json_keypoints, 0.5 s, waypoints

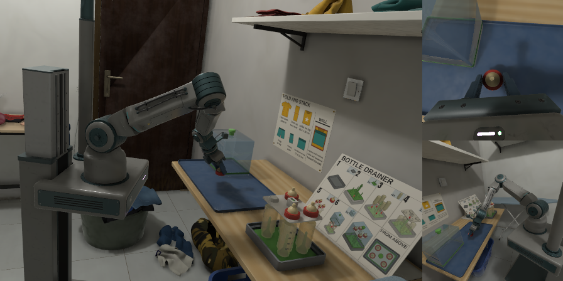R 477 335 74, 45 35 -82, 59 -80 -1, 45. Base. Camera 421 -1071 625, 0 96 -29, 99 4 12
{"arm": {"points": [423.2, 292.9, 172.1, 458.3, 360.7, 74.1, 496.6, 308.8, 73.1]}, "base": [0.0, 0.0, 0.000]}

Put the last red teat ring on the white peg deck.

{"arm": {"points": [448.7, 204.2, 217.7, 498.7, 259.3, 119.7, 521.9, 209.8, 119.0]}, "base": [-0.1, 0.0, -0.001]}
